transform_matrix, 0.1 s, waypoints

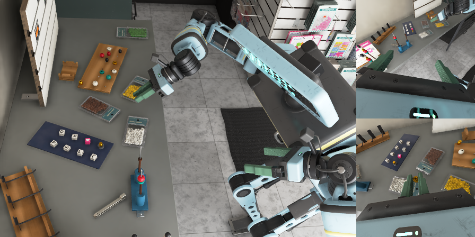R 592 -256 911, 80 2 -61, 2 -100 -1, 14. L 378 191 1072, 60 -62 -50, -79 -53 -30, 110. Base. Camera 830 684 1832, -27 -64 -72, -95 28 11
right matrix: 0.606 0.018 0.795 0.592 0.006 -1.000 0.018 -0.256 0.795 -0.007 -0.606 0.911; gripper: 0.014
left matrix: 0.081 -0.793 0.604 0.378 -0.572 -0.533 -0.623 0.191 0.816 -0.296 -0.497 1.072; gripper: 0.110
base: 0.000 0.000 0.000

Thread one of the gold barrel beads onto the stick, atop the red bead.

right matrix: 0.607 0.021 0.795 0.571 0.007 -1.000 0.021 -0.168 0.795 -0.007 -0.607 0.942; gripper: 0.009
left matrix: 0.081 -0.793 0.604 0.378 -0.572 -0.533 -0.623 0.191 0.816 -0.295 -0.496 1.072
